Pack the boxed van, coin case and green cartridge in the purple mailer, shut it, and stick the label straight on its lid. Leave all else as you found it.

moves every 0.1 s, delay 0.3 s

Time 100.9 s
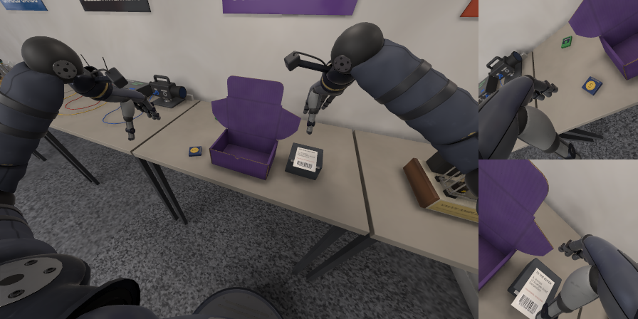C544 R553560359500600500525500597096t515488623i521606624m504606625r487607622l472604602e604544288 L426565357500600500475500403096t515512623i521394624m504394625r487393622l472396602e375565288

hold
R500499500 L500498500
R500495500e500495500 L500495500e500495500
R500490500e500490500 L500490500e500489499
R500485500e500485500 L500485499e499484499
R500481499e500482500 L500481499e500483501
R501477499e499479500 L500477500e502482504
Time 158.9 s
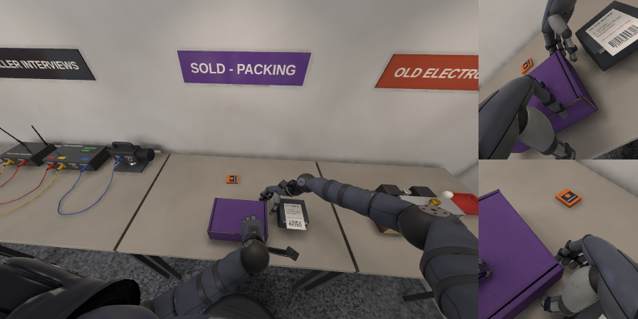C544 R531663345464584459454523586059t515509624i521582626m504584625r488585622l472587609e599581286 L515657307501600503493503400075t509504624i521449626m502379624r486379617l469390599e442634250

R501498501t500505500i500496500m500496500r500496500l500496500 L500503501t506497500i500492501m501517502r502518504l503508505
R505489503t500512500i500489500m500488500r500488500l500488500 L500493501t506490500i500482500m501527502r502526504l503513508
R510479505t500512500i500488500m500488500r500488500l500489500e509483501 L499480501499502500500t505490500r501521503
R514471504503501500500t500502500i500499500m500499500r500494499l500495500 L494473505501505500500t501489500r500514501l501509504
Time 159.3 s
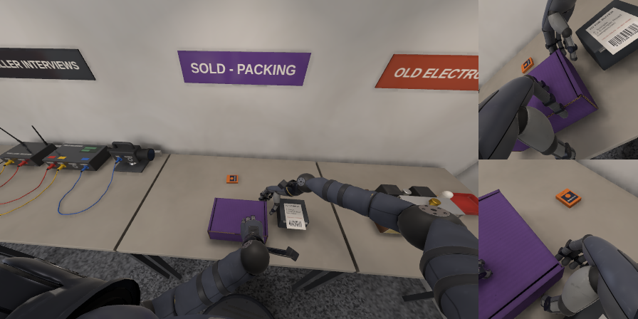C544 R531662345464584459454523586058t515510624i521583626m504583625r488584622l472585609e599581286 L515657307500600503494503400075t510503624i521448626m504379623r486384619l470393601e443634250

R515470499506503499500t500509499i500495499m500498499r500496499l500497500 L487475509501510500500t500488500m500511500r500513500l500507503
R513479491510506497500t501517497i500491498m500496499 L479484514500514500500t500488500m500512500r500512500l500509503
R509490486513507497500t501523494i499487497m500492498 L476492517500517500500t500490500m500512500r500512500l500515502
R505497487512506498500t499497501i500501501m500500501l500499500 L480497514500514500500t500491500m500512500r500512500l500513500
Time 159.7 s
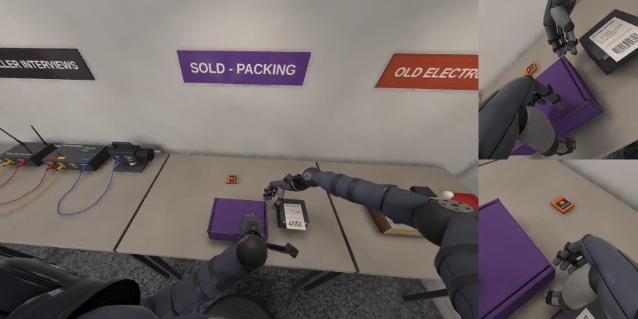C544 R536652346464586463455519587040t515520624i521575626m504575625r488573621l472575609e605572284 L512648309500600503486503401055t515489625i521432626m504407625r488410622l473407608e441634253

R503498489509504499500i500505502m500500501e506474499 L486498510500510500500t500498500m500512500r500512500l500509499
R503499489506503499500e505483498 L490498508500508500500t500497500m500511500r500505500
R504499490506503499500t500495501i500501500e509496492 L490498508500508500500t500497500m500505500r500504500l500505500
R502500489507503500500e515514482 L488499509499509500500t500499500m499500500e478492513
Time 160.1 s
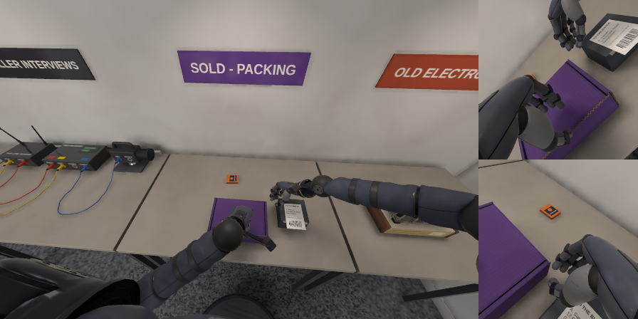C544 R539649342465591480463506593022t515532623i521568625m504571625r488571621l472573609e612563281 L505646314501600503468503405037t515479625i521431626m504421626r488424622l473422609e431632258

R502498486511505499500e524539463 L483498513499513500500t500498500i500499500m500502500
R505498483514507498500e525555449 L478497516500516501500m500502500
R510498483516509497500e520553445 L475496517500518501500
R510499482517509497500e512545449 L474496517500519500500
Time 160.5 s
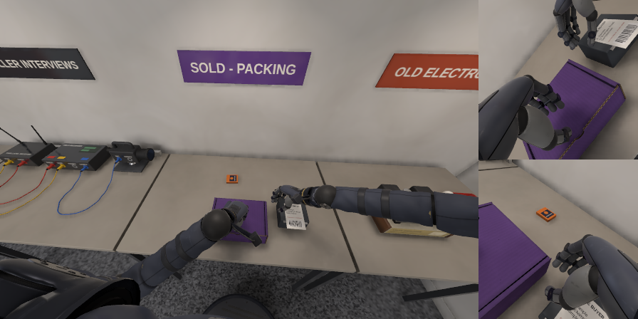C544 R539649337465593493468495595031t515524624i521570625m504570625r488571621l472573609e619566272 L498645319501600502452502412032t515477625i521431626m504428626r488430622l473428609e419628264

R508501482517509497500e506539453 L474497518500519500500
R507502482517509497500 L474497519499519500500
R507503482517508497500 L475497519499519500500
R507505481517508497500 L475497518499519500500
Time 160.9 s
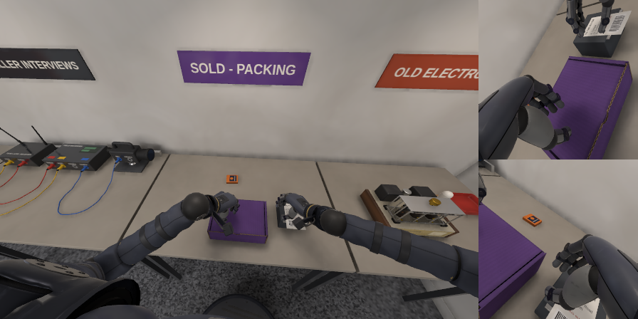C544 R543648331469594517479476595032t515524624i521570625m504570625r488571621l472573609e624582256 L489643326500600502433502426030t515476625i521430626m504430626r488430622l473428609e406620270

R507505480517509497500 L475497517499519500500
R507505480517509497500 L475496518500519500500
R507505481517508497500e489519468 L475496518500519500500
R506506482516508497500 L475497518499519500500
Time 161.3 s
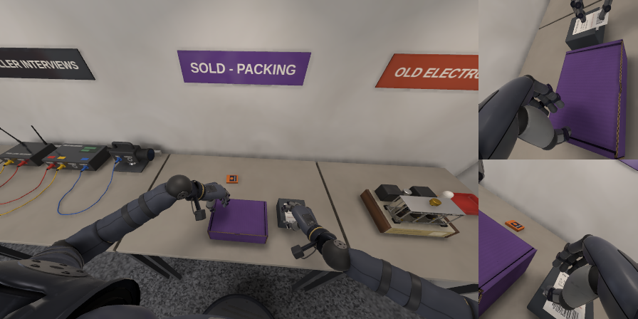C544 R547649323478586546490451587032t515524624i521570625m504570625r488571621l472573609e623598233 L477642334500600501413501451030t515476625i521430626m504430626r488430622l473428609e391605278

R505506482516508497500 L475497518499518501500
R506506482516508497500 L478497516500517501500
R506506482517508497500 L483498512500514500500
R506505482517509497500 L488499508500509500500
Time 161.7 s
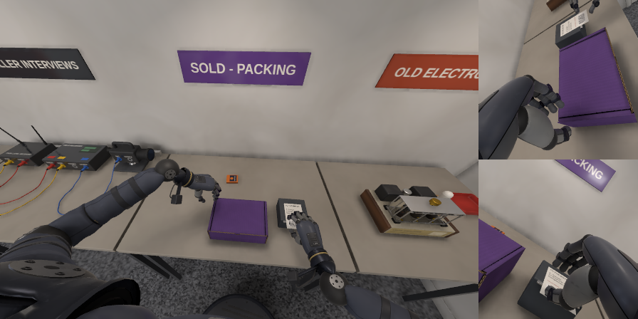C544 R551650316488573567498432574032t515524624i521570625m504570625r488571621l472573609e619605220 L466640342500600500403500476030t515476625i521430626m504430626r488430622l473428609e387597283

R506505481516509496500 L494499504500504500500
R505506484516508497500
R504512491513506498500
R504517500509504498500
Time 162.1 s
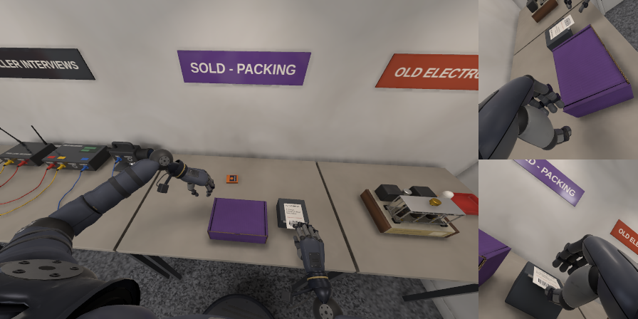C544 R554652309500555583503417555032t515524624i521570625m504570625r488571621l472573609e613611213 L460639346500600501400500490030t515476625i521430626m504430626r488430622l473428609e387595285

R503518507
R502516510
R501510507
R500504502
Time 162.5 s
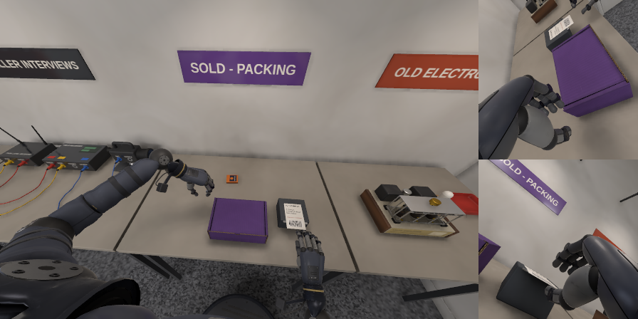C544 R556656307507543590504410542032t515524624i521570625m504570625r488571621l472573609e608615213 L460639346500600501400500490030t515476625i521430626m504430626r488430622l473428609e387595286

hold
hold
R501499507501501500500t500506500i500495500m500495500r500496500l500495500
R501499514
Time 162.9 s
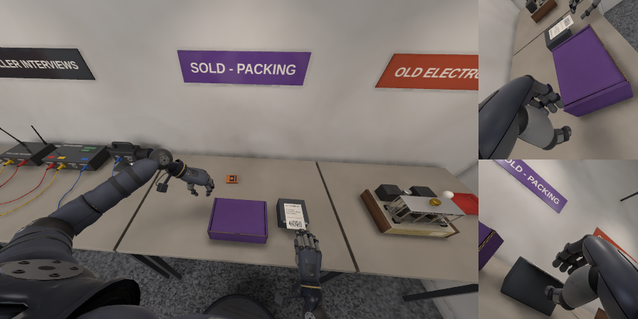C544 R556660310507543590503410543032t515524624i521570625m504570625r488571621l472573609e605618215 L460639346500600501400500490030t515476625i521430626m504430626r488430622l473428609e387595285

R501499517i500495500m500495500r500496500l500495500
R502500516t500505500i500495500m500495500r500496500l500494500
R502500515t500504500i500495500m500495500r500496500l500494500
R501500513t500504500i500495500m500495500r500496500l501494500
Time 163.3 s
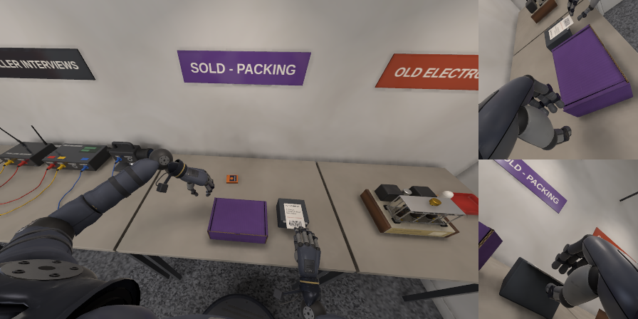C544 R556660314508542590504409542021t515529624i521565625m504565625r488567621l472568609e604619218 L460639346500600501400500490030t515476625i521430626m504430626r488430622l473428609e387595285

R500500507t500505500i500495500m500495500r500496500l501494500
Rt500505500i500495500m500495500r500496500l500494500
Rt500505500i500494500m500495500r500496500l500494500
Rt500505500i500494500m500495500r500496500l500494500
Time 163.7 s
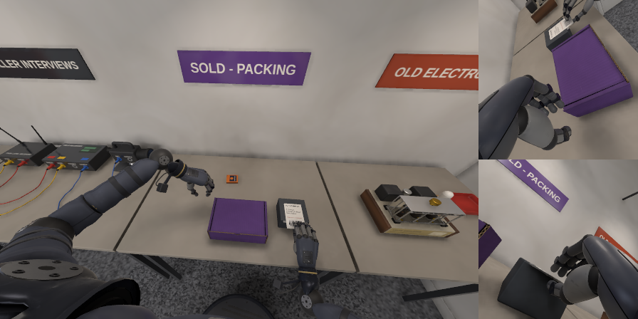C544 R557660319508542590504409542010t515534625i521559626m504559625r488562621l473561610e603619220 L460639346500600501400500490030t515476625i521430626m504430626r488430622l473428609e387595285

Rt500505500i500494500m500495500r500496500
Rt500501499i500498499m500499499r500494500l500496500
Rt500507497i500496498m500498498r500491500l500497500
Rt501513495i499494497m500497498
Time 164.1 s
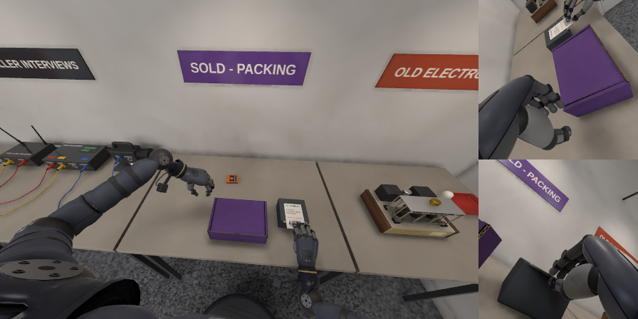C544 R557660319508542590504409542001t515538625i521554626m504554626r488557621l472553610e603619221 L460639346500600501400500490030t515476625i521430626m504430626r488430622l473428609e387595286

R500499500t501517494i499494497
R500495500i500495497r500498499
R501489499i500495497r500497499
R500484498t502514495i500495497
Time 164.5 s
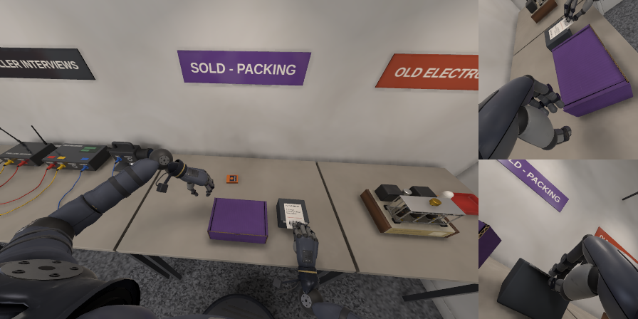C544 R557659319508542591504409541000t515539624i520551626m504553625r487550622l472550610e603619221 L460639346500600501400500490030t515476625i521430626m504430626r488430622l473428609e387595285

R500480496t501515495i499493497m500497499r501497498l500499500
R500477495m500496498r501497499e511491497
R499474496
R497467497
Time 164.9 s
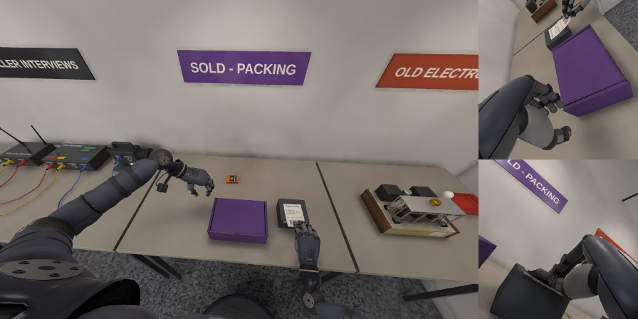C544 R557654319508542590504409542000t515541624i521550626m504553625r487549622l472550610e605618219 L460639346500600500400500490030t515476625i521430626m504430626r488430622l473428609e387595285

R493462497
R478469500500499499500 L500500500
R463481504500499498500
R453491507500499498500
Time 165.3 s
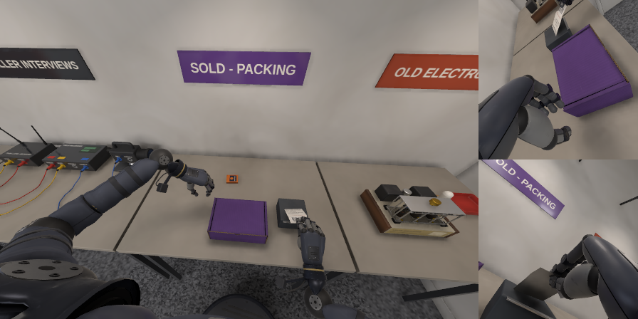C544 R556642317508542590504409542000t514541624i520550625m504553625r488547621l472549610e609614217 L460639346500600501400500490030t515476625i521430626m504430626r488430622l473428609e387595285

R450498509500499498500e466523516
R449500509500499498500e464522518
R450500508500499498500
R450500508500498498500
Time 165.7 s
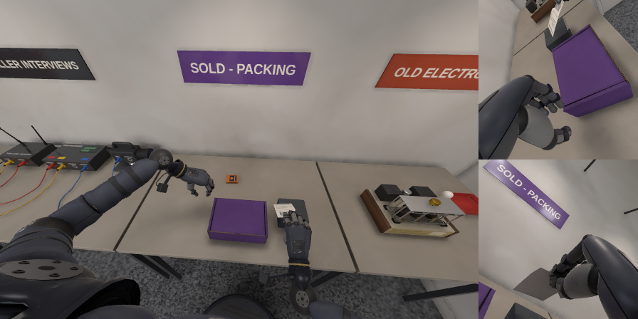C544 R537635320508542590501409542000t514541624i520550625m504553625r488547621l472549610e600622221 L460639346500600501400500490030t515476625i521430626m504430626r488430622l473428609e387595285

R450500508500498498500
R451500509500499498500
R453500508500499498500
R461499506
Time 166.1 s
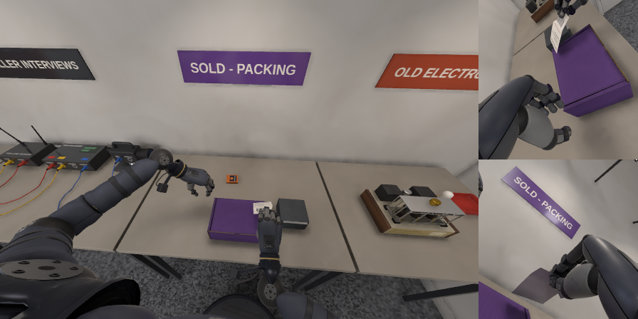C544 R518635323508542590497409542000t514541624i520550625m504553625r488547621l472549610e587628226 L460639346500600501400500490030t515476625i521430626m504430626r488430622l473428609e387595285

R473499504500499499500
R487500502
hold
R500500500
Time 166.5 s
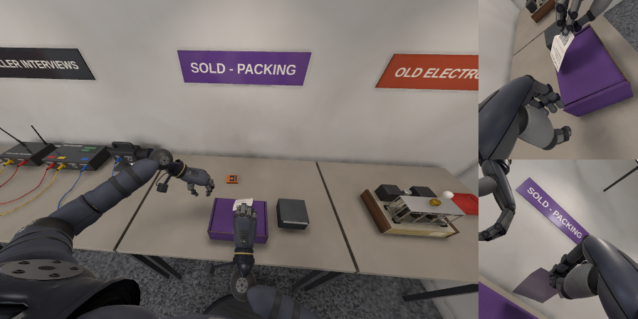C544 R499635326508542591495409542000t514541624i520550625m504553625r488547621l472549610e568632232 L461640346500600501400500490030t515476625i521430626m504430626r488430622l473428609e387595285

hold
R500500500500500501500
R500502500500502504500t503514494i500494497
R500505500500504507500
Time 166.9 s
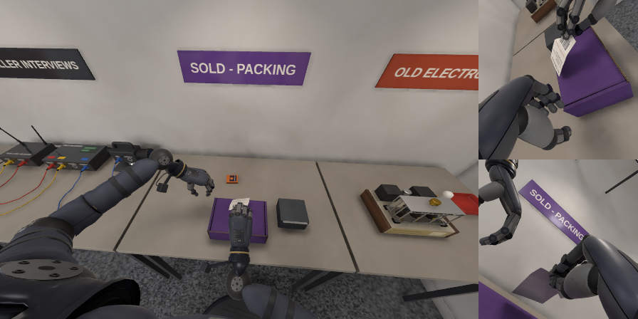C544 R498635326508542591494409542000t514541624i520550625m504553625r488547621l472549610e567633233 L460639346500600501400500490030t515476625i521430626m504430626r488430622l473428609e387595285

R499506499500506509500e487501501
R499508499501507510500 L502500499
R499510499501505508500 L513502497
R500513497500503505500 L525505495
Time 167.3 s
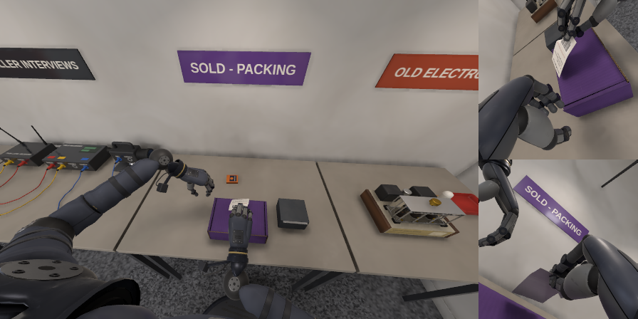C544 R498636326509542590505409542000t515540624i521550625m504553625r488546621l472549610e564633233 L460639346500600501400500490030t515476625i521430626m504430626r488430622l473428609e387595285

R501514495 L535507492
R501514493 L542507491
R500514492 L544508490
R499514492 L543509490499500500500
